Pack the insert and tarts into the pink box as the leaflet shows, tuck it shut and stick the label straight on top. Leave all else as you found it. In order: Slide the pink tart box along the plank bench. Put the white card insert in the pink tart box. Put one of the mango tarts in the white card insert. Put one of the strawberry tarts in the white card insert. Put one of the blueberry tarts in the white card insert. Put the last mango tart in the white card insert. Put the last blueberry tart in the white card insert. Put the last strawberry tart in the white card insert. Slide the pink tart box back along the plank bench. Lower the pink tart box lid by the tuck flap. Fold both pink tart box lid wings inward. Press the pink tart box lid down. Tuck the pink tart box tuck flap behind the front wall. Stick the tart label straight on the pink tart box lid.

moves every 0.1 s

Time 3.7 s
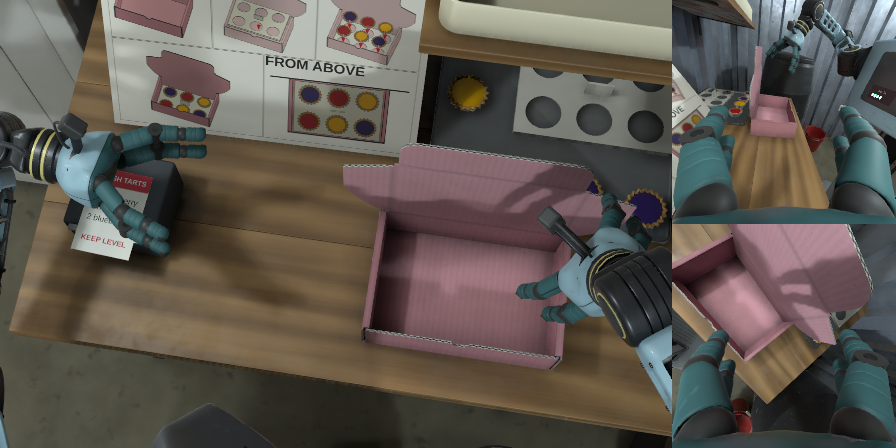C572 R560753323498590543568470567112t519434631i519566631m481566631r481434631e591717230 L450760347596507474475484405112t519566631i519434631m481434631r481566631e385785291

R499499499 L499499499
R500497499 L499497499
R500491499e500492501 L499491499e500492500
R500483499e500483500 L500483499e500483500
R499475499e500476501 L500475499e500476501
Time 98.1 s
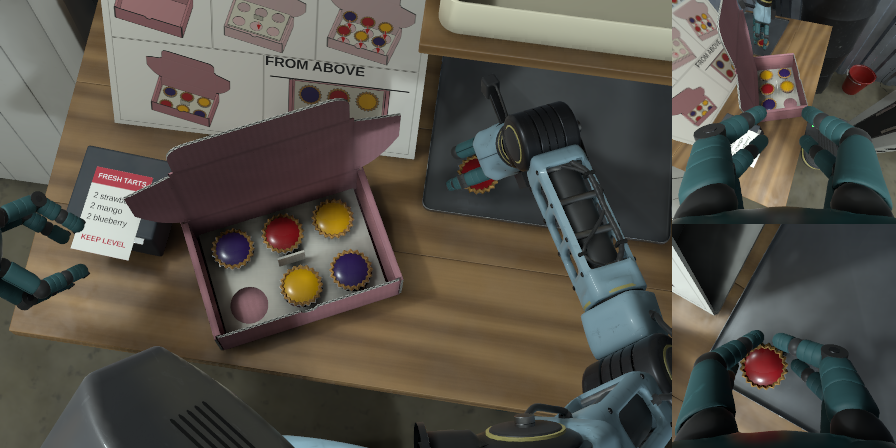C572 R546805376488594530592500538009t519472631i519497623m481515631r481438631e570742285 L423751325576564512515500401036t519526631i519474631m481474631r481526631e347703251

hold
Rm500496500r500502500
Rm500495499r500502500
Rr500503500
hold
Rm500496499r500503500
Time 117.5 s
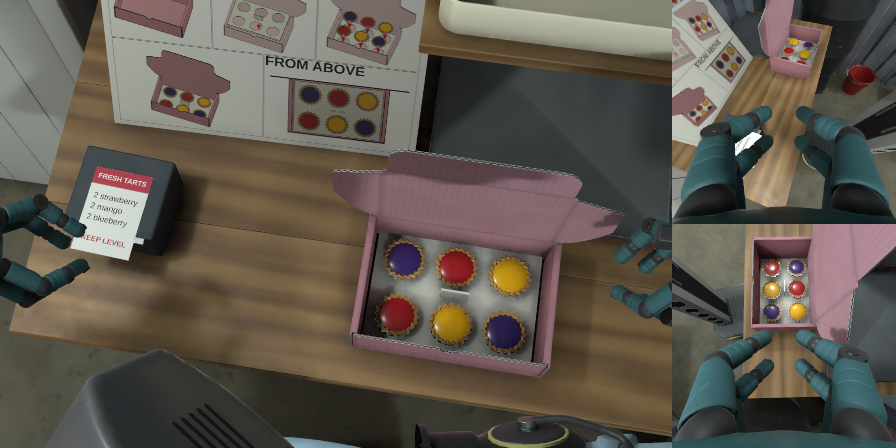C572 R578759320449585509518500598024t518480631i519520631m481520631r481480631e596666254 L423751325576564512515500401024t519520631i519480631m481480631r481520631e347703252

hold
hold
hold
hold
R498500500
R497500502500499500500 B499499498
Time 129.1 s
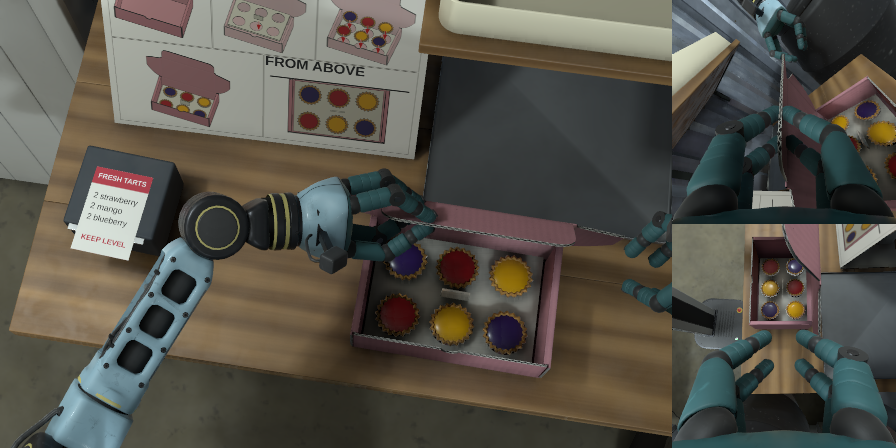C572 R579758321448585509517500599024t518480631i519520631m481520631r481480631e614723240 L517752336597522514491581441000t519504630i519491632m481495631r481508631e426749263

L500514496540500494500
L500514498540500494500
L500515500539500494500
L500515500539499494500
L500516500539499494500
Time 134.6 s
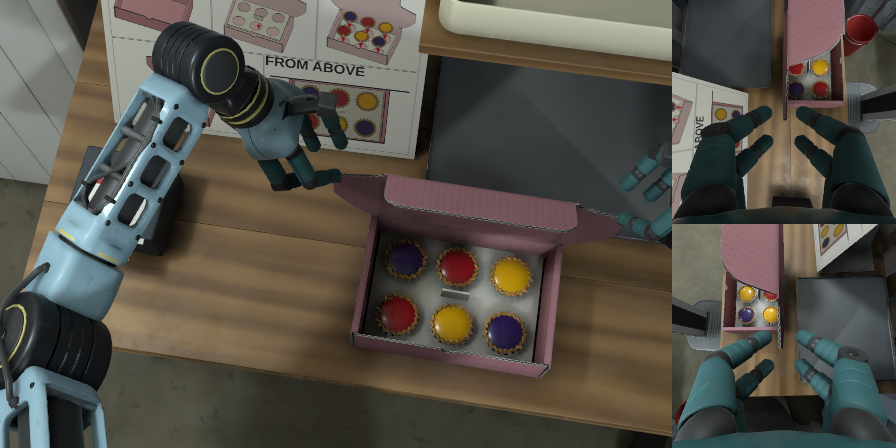C572 R579756339449586509518500598024t518480631i519520631m481520631r481480631e602715257 L492756355550586491482500402024t519520631i519480631m481480631r481520631e429721292

R494512492504502499500 L510512494505502499500
R488522493504501499500t500504500m500495500r500504500 L516522494t500496500i500505500m500505500r500496500
R484527498t500504500i500496500m500495500r500504500 L518528495t500496500i500505500m500505500r500496500
R484527502t500504500i500496500m500495500r500504500 L517528497t500496500i500505500m500505500r500496500
R486523503t500504500m500495500r500504500 L513523498t500496500i500505500m500505500r500496500
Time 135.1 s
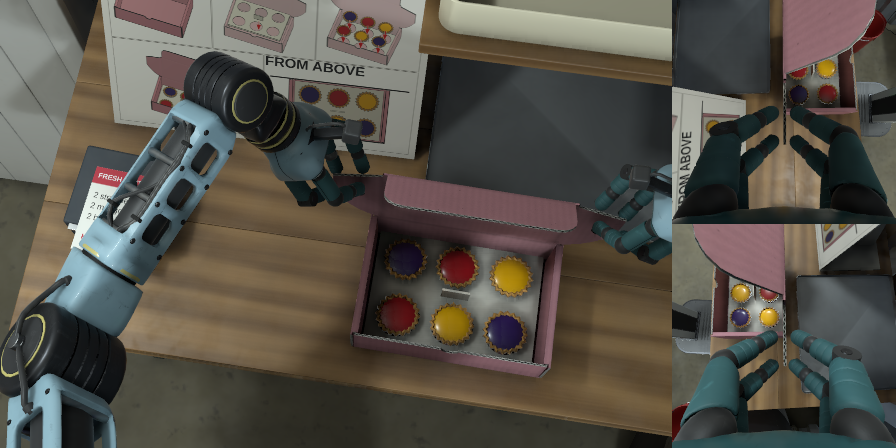C572 R574766338450586513519496598011t518487631i519514631m481512631r481487631e602721254 L499766353551586494481504402009t519513631i519488631m481488631r481514631e432726290

R491514501t500504500i500496500m500495500r500504500 L508514498t500496500i500505500m500505500r500496500
Rt500504500i500496500m500495500r500504500 Lt500496500i500505500m500505500r500496500
Rt500504500m500495500r500504500 Lt500496500i500505500m500505500r500496500
R499499497501501500500t500504500i500496500m500495500r500504500 L500499498501499500500t500496500i500505500m500505500r500496500
R499499497501504500500t500504500i500496500m500500499r500504500 L499499498500496500500t500501500i500500499m500501500r500496500
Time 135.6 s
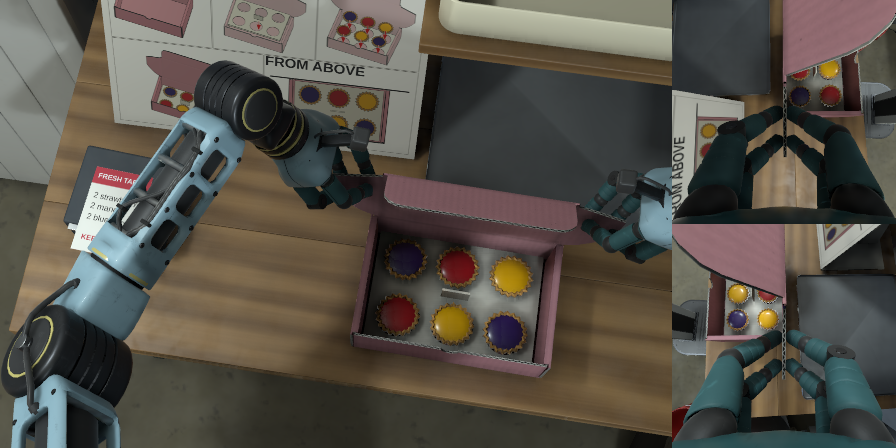C572 R572769338450586514519496598001t518492631i519509631m481508632r481491631e600722254 L500769353551586495482505402000t519509631i519492632m481493632r481510631e433727289

R499499496500509501500t500499500m500500499r500499500 L499500496500491500500t500497498i500506497m500506497r500495498
R498500493500517501500t500503499i500497499m500493498r500504499 L499500493500483499500t500491496i500514493m500514493r500488494e484506490
R497500490500525501500t500508496i500489495m500483493r500511495 L500500489500475499500t500486493i500521488m500522487r500481489
R495500487501531501500t500514493i500482490m500477488r500520490 L500500486500469498500t500486493i500521488m500522487r500481489
R493500486501534502500t500515492i500481489m500476486r500521488e518512471 L501500485500466498500i500520489m500522487
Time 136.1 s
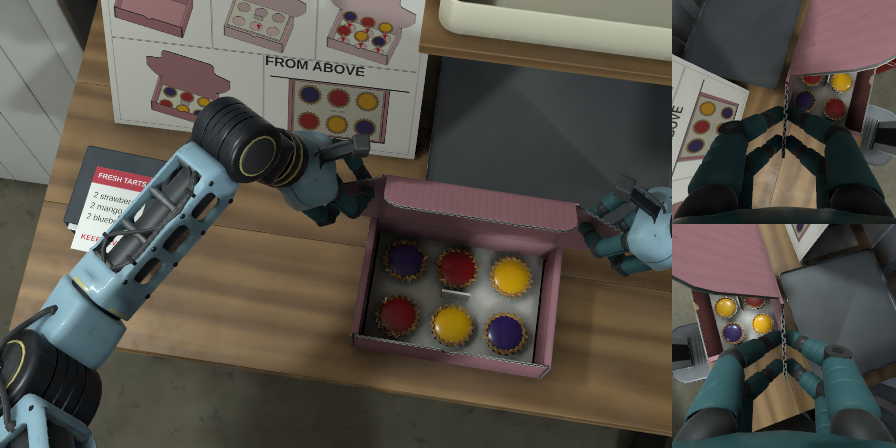C572 R571769336457585530550495586000t518493631i519506630m481507632r481494630e606727245 L500769350551585512515505401000t518508630i519495630m481494631r481507630e425730284

R492499487501535503500i500482490m500476486 L503500486500465498500r500482490
R491500488501536503500r500519489 L505500487500464498500
R489501488502537503500 L506501485502463497500
R487502487505537503500 L507502483504463496500
R486503485508535503500 L508504481507464495500
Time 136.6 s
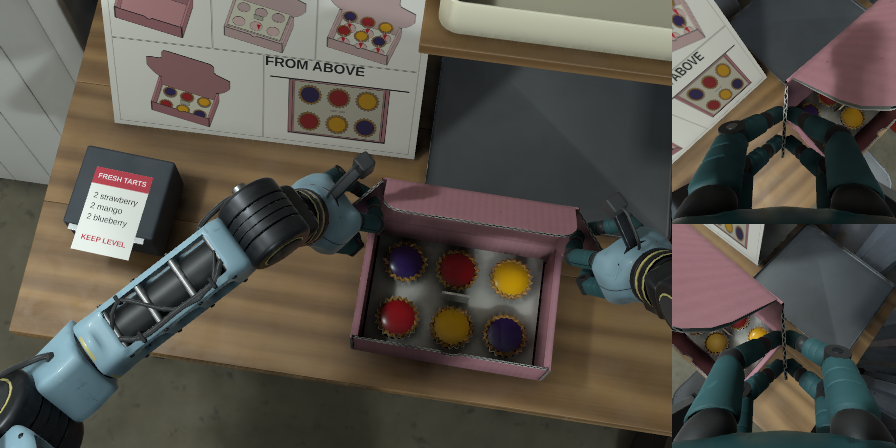C572 R567770331478583552589495546000t518493630i519506630m481507631r481494630e611732234 L502769344540582540565506424000t518508630i519495630m481494631r481507630e420736276

R486505485511534503500 L509506481509466494500
R485507485513534504500 L509507481511466493500
R485508486515533504500 L510508481512467492500
R485509487515531505500 L510509483513469490500
R486510488516528505500e472528482 L509511484513471490500e522524473
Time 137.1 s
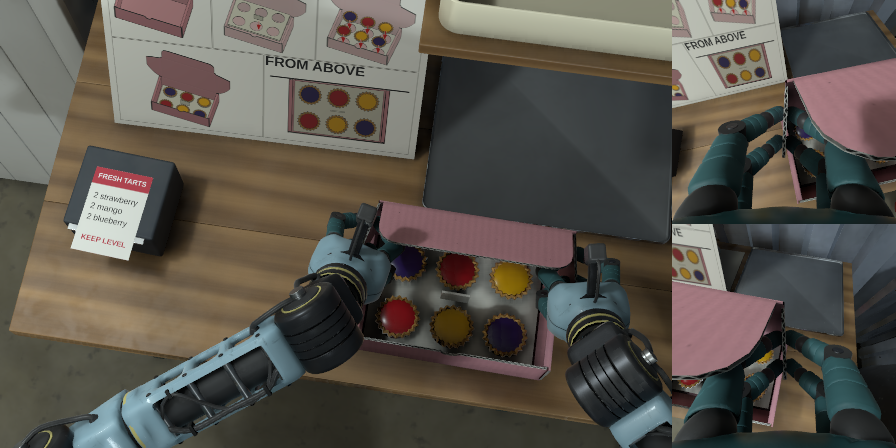C572 R562772325505570572600496497000t518493630i519507630m481507631r481494630e604744225 L505772336521569569594505466000t518508630i519494630m481494631r481507630e426748265

R488512486519523505500e476524477 L507513483516477490500e515520471
R490515485522518503500e479522470 L504516482519483490500
R493519483525510500500e478521458 L501520482523490491500e503516458
R494521482526505498500e474520451 L498522482525495493500e502514451
R496521483524501496500e472516453 L498522483524499496500e503511452
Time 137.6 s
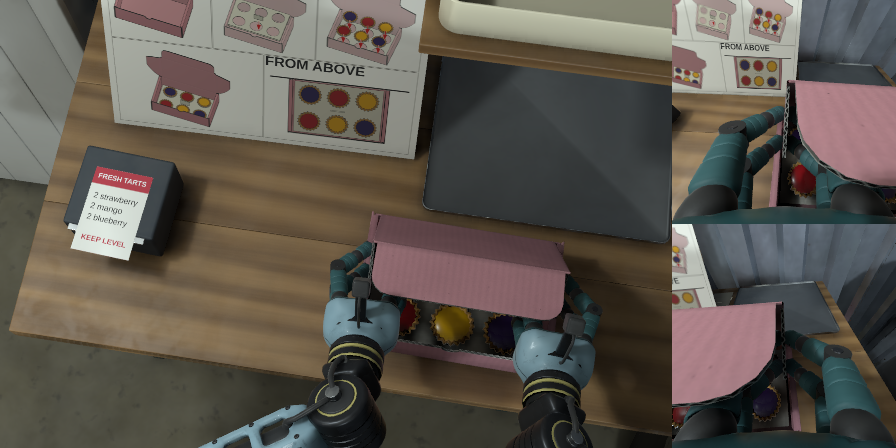C572 R559779319520542589597504476000t518493630i519506630m481507631r481494630e593753210 L505779329514542590599497486000t518508630i519495630m481494631r481507630e429756249

R496518485520500496500e473512462 L498519486520500498500e505508462
R497513490513500497500e481507477 L499514491513500499500e505504477
Re490503489
hold
hold
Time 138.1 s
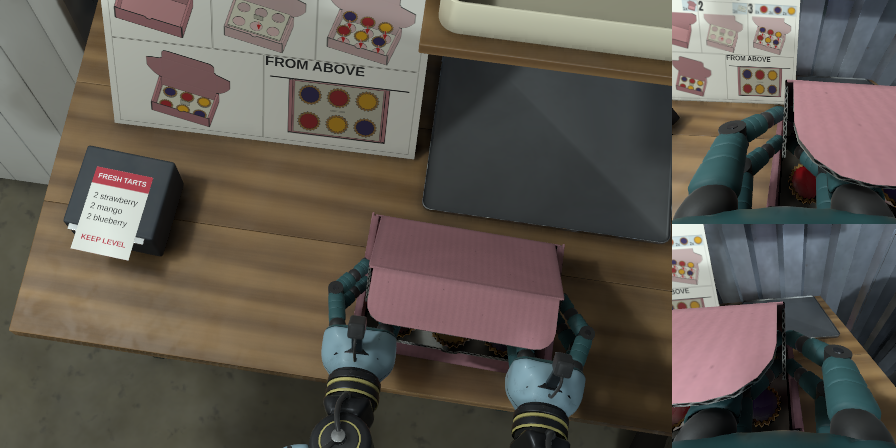C572 R558782316521528594597504477000t518493630i519507630m481507631r481494630e586756200 L505782327515528595599497486000t518508630i519495631m481494631r481507630e430757239

hold
Lt500490495i500515492m500517491r500486493
L500501499t500496499i500505498m500506498r500495498e502501497
Lt500501500i500499500m500499500r500501500e503501494
Lt500503500i500497500m500497500r500503500
Lt500505500i500496500m500495500r500505500
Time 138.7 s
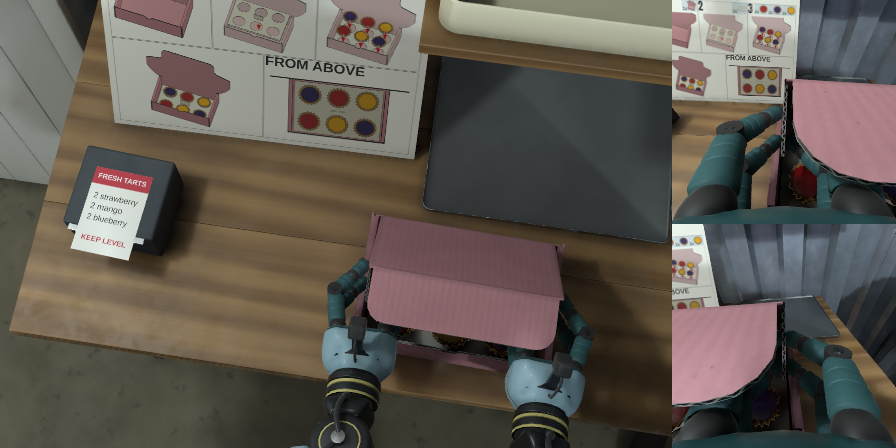C572 R558782316521528594597504477000t518493630i519507630m481507631r481494630e586756200 L505782327515528595599497486003t518510630i519491631m481490632r481509630e431758237

Lt500518500i500480499m500481499r500517500
Lt500528501i500465498m500467498r500528501
Lt500522501i500473500
Lt500512500i500486500m500485499
Lm500497500
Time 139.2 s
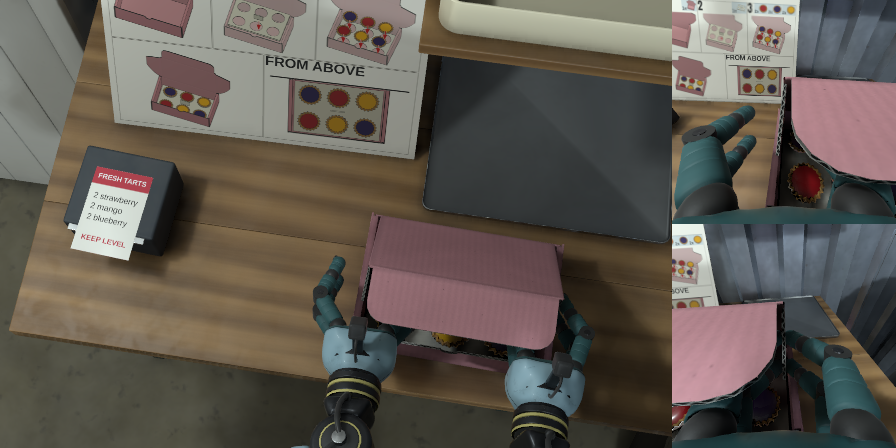C572 R558782316521528594597504477000t518493630i519507630m481507631r481494630e586756200 L505783327515528595599497486060t518538631i519462631m481460630r481536631e431758237

L499499498m500502501
L499497491e500501488
L497494482e500501476
L495491471500501500500e497499465
L489490466499502500500e488495465
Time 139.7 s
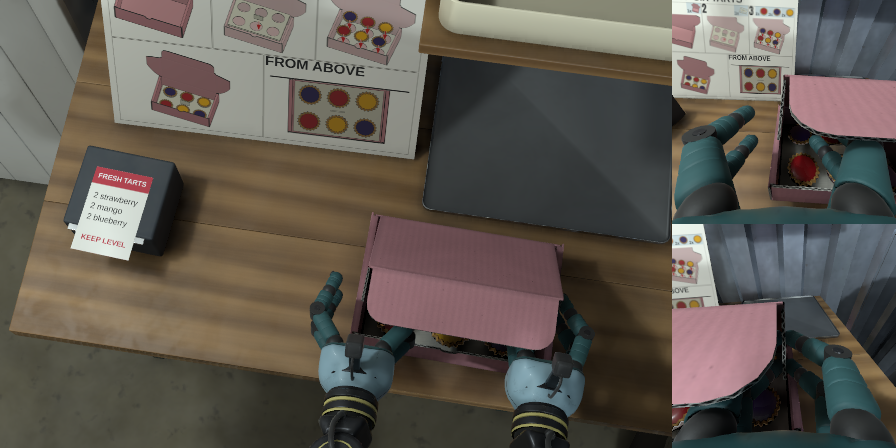C572 R558782316521528594597504477000t518493630i519507630m481507631r481494630e586756200 L504780320515528595599497485060t519538631i519462631m481462631r481538631e430758230

L473491475496506502500e472487467
L456493489493511504500e456478474
L448492502491516505500e445471488
L452489510491518505500e437465512
L467484517492519505500
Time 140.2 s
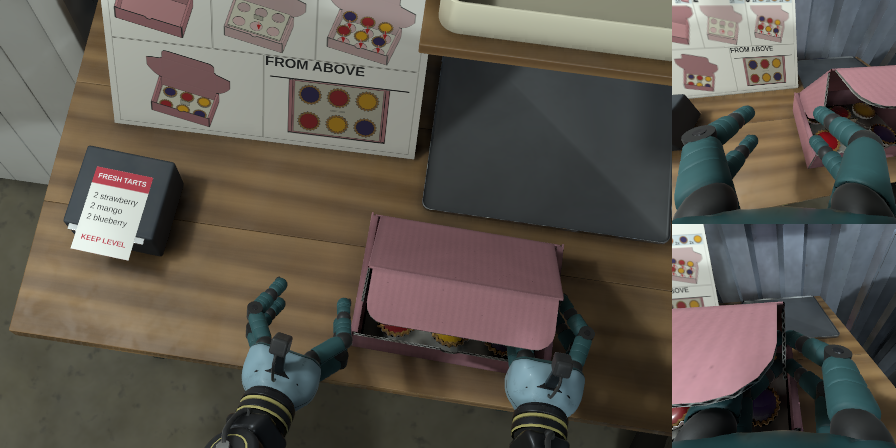C572 R558782316521528594597504477000t518493630i519507630m481507631r481494630e586756200 L486777317532540586594500465060t519538631i519462631m481462631r481538631e411748223

L483481523492519506500
R500500500 L494480527491519506500
L500479528491519507500
L501478529490519507500
L501478530490519507500
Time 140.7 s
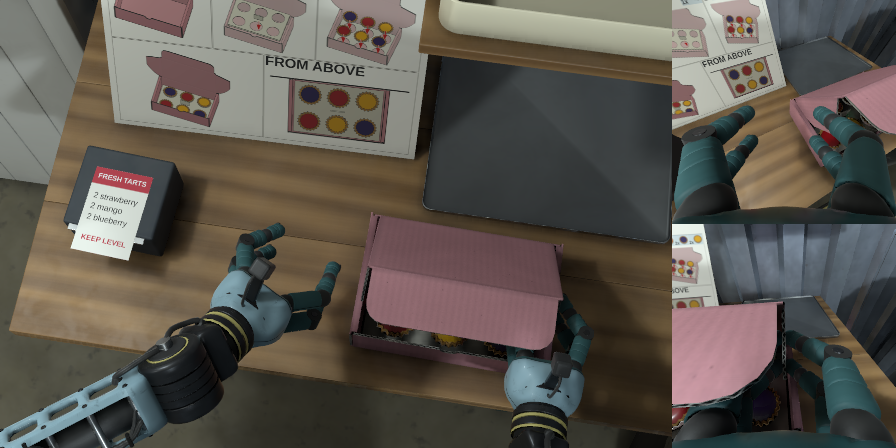C572 R558782316521528594597504477000t518493630i519507630m481507631r481494630e586757200 L485768329550555567579503439060t519538631i519462631m481462631r481538631e394730249

L503479530491519507500
L506481529491520506500
L515484526492520506500
L524488523493520507500
L535493519494520508500
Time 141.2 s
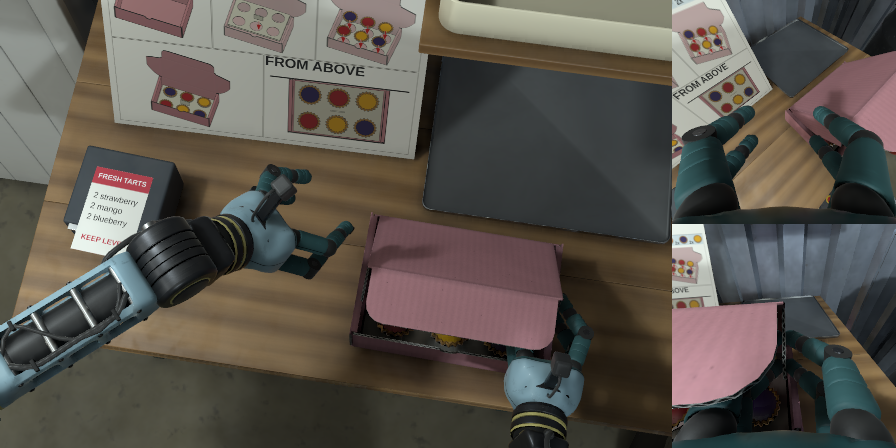C572 R558783316521528594597504477000t518493630i519507630m481507631r481494630e586757200 L491762341560568543557502418060t519538631i519462631m481462631r481538631e397721267

L542497517494520509500
L545499516495520509500
L546501516495520509500
L549505515496519508500
L553512515497517508500e562498534
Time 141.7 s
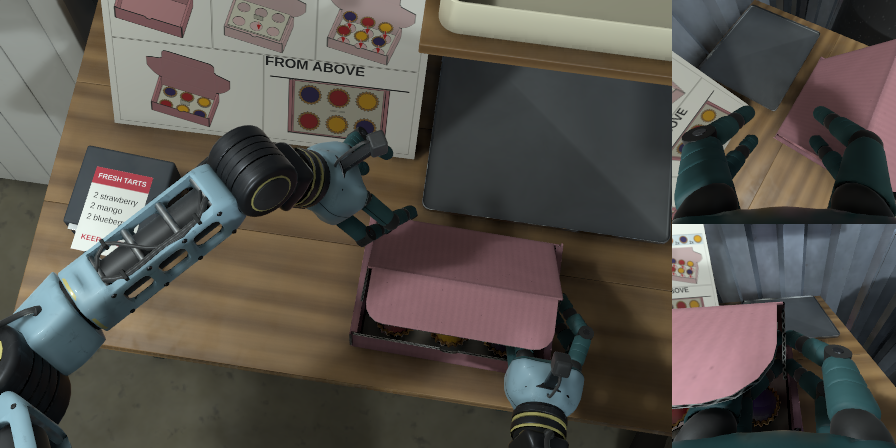C572 R558783316521528594597504477000t518493630i519507630m481507631r481494630e586757200 L511763348560578519529501404060t519538631i519462631m481462631r481538631e419726285

L554521513498513506500
L552528511499510505500
L546532506500506503500
L538532501501504502500
L523527493501502501500
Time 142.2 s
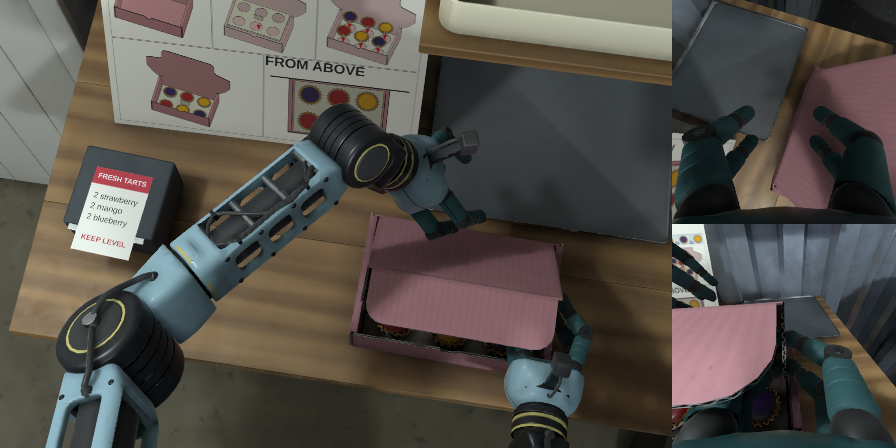C572 R558783316521528594597504477000t518493630i519507630m481507631r481494630e586757200 L533776351557582509516500401060t519538631i519462631m481462631r481538631e446726292

L509522488
L500513489
L498506494
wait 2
Lr500503501
Rt500510495i500486492m500482490r500514492 Lr500504501
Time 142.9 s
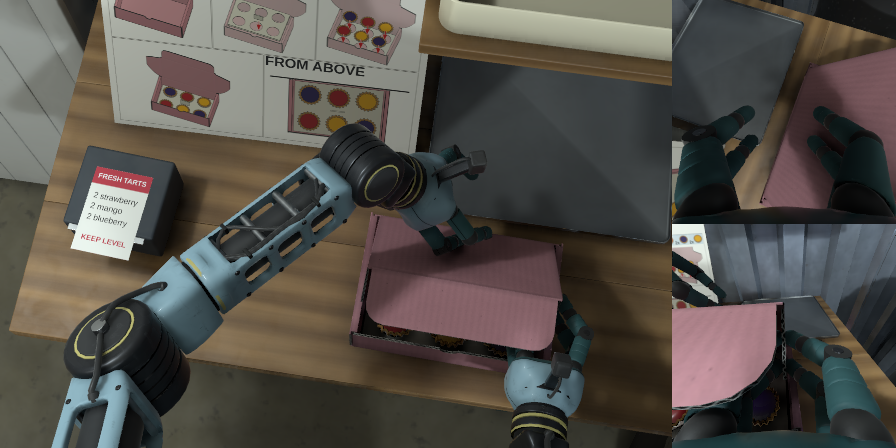C572 R558783316521528594597504477000t518493630i519507630m481507631r481493630e586756200 L534780348556582509516500401060t519538631i519462631m481462631r481535631e447728291

Rt500503499i500495498m500494498r500505498 Lr500505501
Rt500499500i500501500m500501500r500499500 L499502499
Rt500497500i500503500m500503500r500497500 Lr500506500
Rt500495500i500505500m500505500r500495500 Lr500507500
Rt500483500i500518500m500518499r500483500 L499502499
Rt500477500i500524500m500528497r500477500 Lr500507500
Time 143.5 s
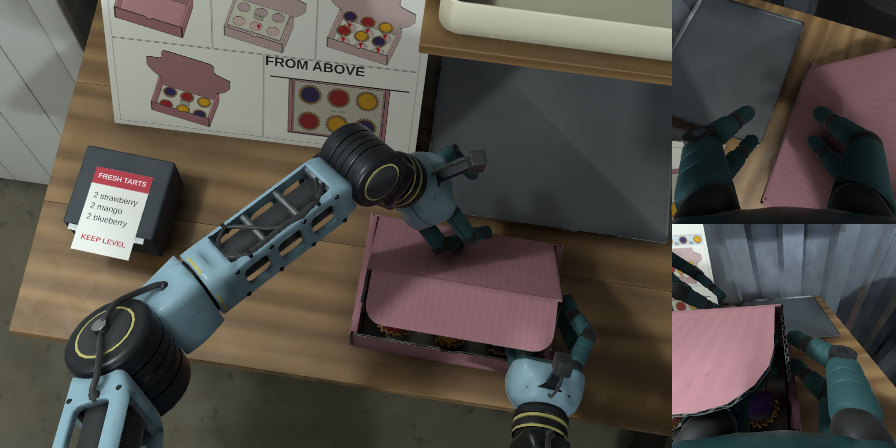C572 R558783316521528594597504477013t518485631i519514630m481515632r481487631e586757200 L534780349556582509516500401060t518538631i519462631m481462631r481536631e447728291

Ri500519500m500522498r500480500 Lr500507500
Ri500511500m500510499r500488500
Lr500507500
R499499497m500498501
R498497491e496500490 Lr500508500
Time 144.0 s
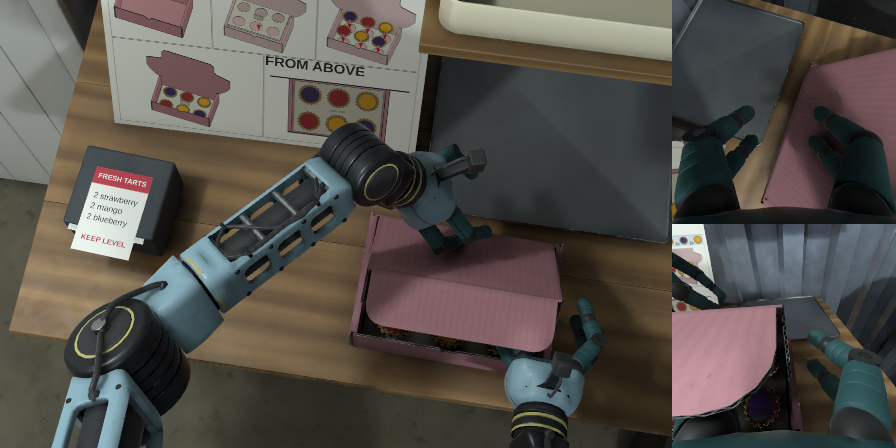C572 R558783316521528594597504477050t518467631i519533631m481534630r481467631e586757200 L534780349556582509516500401060t519538631i519462631m481462631r481537631e447728291

R496494482500499500500e491501480
R493492472499499500500e486500467
R491490464497499500500e482498460
R489490462492499500500e483495463 Lr500506500
R487491463486499501500
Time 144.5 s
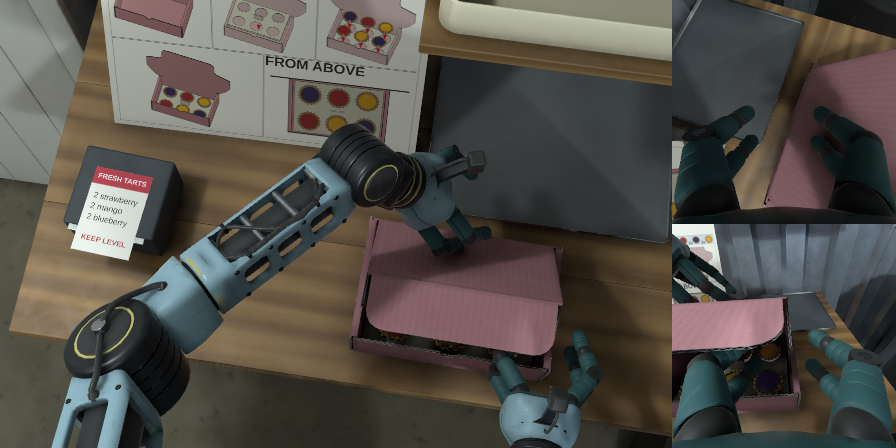C572 R554779304519532593598503478050t518467631i519533631m481533631r481467631e580756186 L533780348556582509516500401060t519538631i519462631m481462631r481540631e447728291

R485492466482498501500 Lr500505500
R484493469480497501500
R482491476479498502500 Lr500504500
R479488482478499503500
R476484490478499503500e475513525 Lr500503501
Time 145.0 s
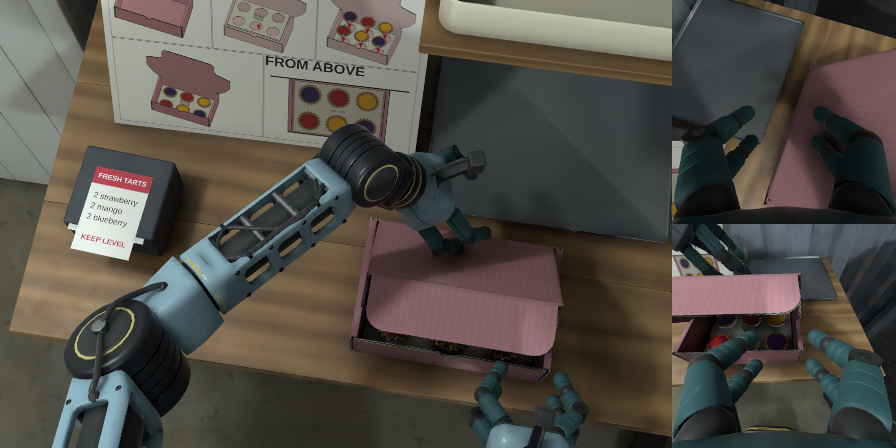C572 R547776292516558580598500480050t518467631i519533631m481533631r481467631e577755183 L533780348556582509516500401060t518538631i519462631m481462631r481540631e447728291

R473481495479499503500e467514535
R469477503480499503500e457514546 Lr500502501
R467474511482499503500e450510554 Lr500502500
R468475521487499503500e454504555
R474479529e464499550
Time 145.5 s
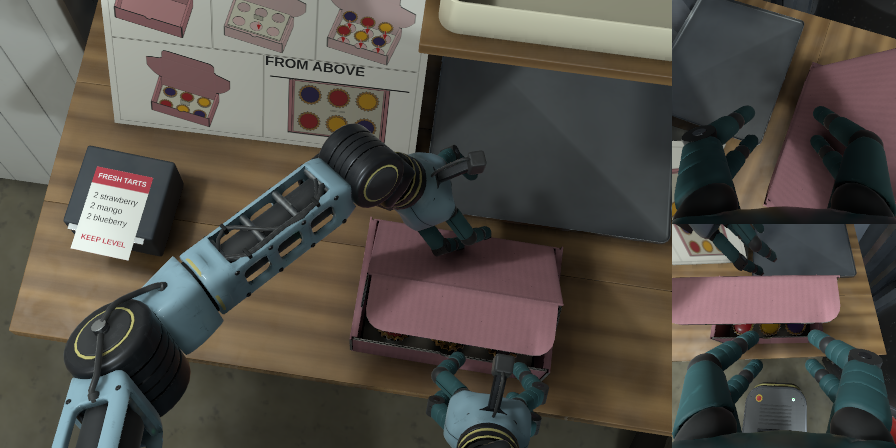C572 R534767294512579560598500481050t518467631i519533631m481533631r481467631e560760202 L533780348556582509516500401060t519538631i519462631m481462631r481539632e447728291

R485490529e479497537 Lr500502500
R495500524 Lr500501500
R500511514501500500500 L499501500
R502518507502500500500 L498501501
R502519502503500500500
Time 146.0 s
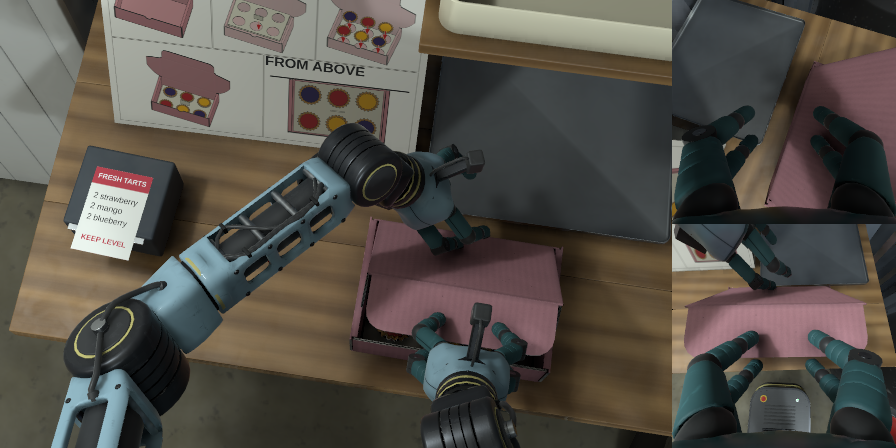C572 R531768304511580559598500481050t518467631i519533631m481533631r481467631e555760211 L533781349556582509516500401060t519538631i519462631m481462631r481539631e447729291

R501518501503500500500 Lr500500499
R501517501504500499500 L500501498
R501518501504500499500t501501501 Lr500499500
R501519500503500499500 L500502497
R500519499503500500500 L500502497500499500500
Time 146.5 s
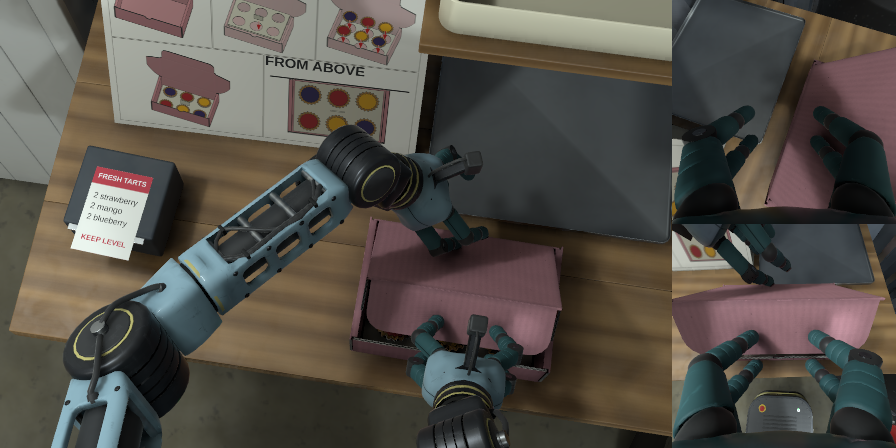C572 R531775305512577563598500482050t519467631i519533631m481533631r481467631e558760207 L533781349556582509516500401060t519538631i519462631m481462631r481539631e447729291

R501519499503500499500 L500503496r500499500
R501520500503500499500e509500494 L500504497
R501519500503500499500t499501500 L499504496
R501519499 L499505496r500503500
R501518499502500499500 L499505496r500504500
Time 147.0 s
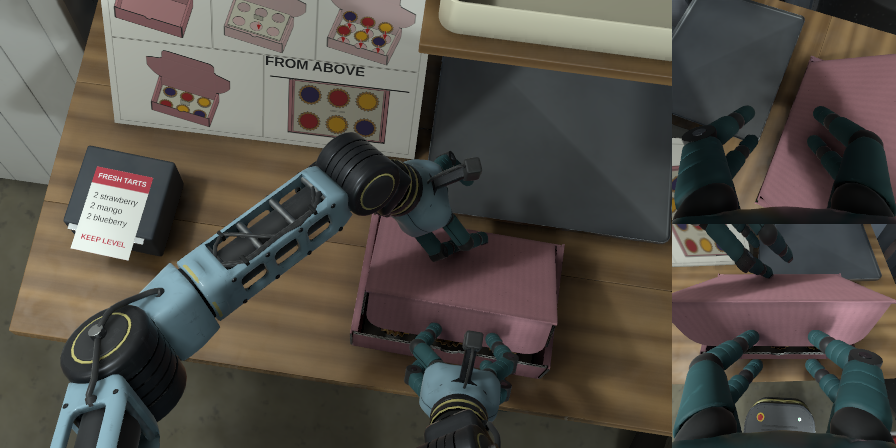C572 R531783305512573567598500482050t519467631i519533631m481533631r481467631e561760203 L533783347556582510517500401060t518538631i519462631m481462631r481535631e446730290

R500516498 L499505497
R500515498501500500500i500501501 L500505497r500505501
R500513498 L500505497r500506501
R500513498 L500505497
R500513497 L500505497r500507501
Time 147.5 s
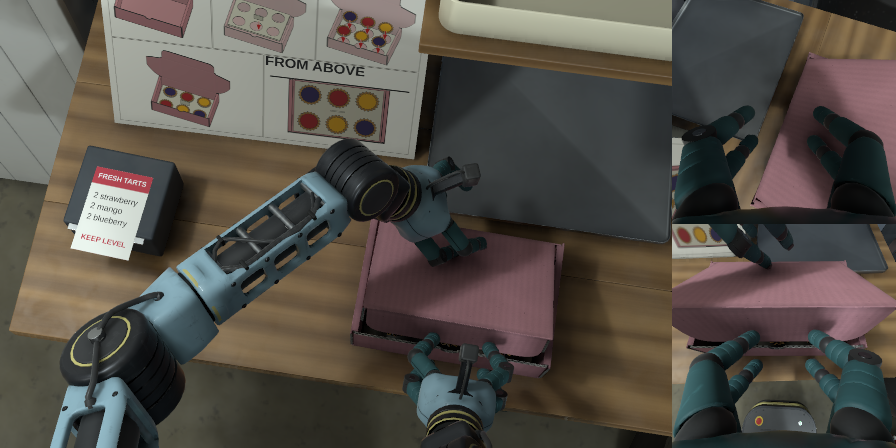C572 R531790303513572568598500482049t518467631i519533631m481533631r481467631e562760200 L532785346557582510517500401060t518538631i519462631m481462631r481535631e446730289

R500512496 L500506497r500507500
R500510494 L500505497r500508500
R499504491 L500505497
R499497488e504500493 L500505497r500508500
R498492486t500499500e504499492 L500506497
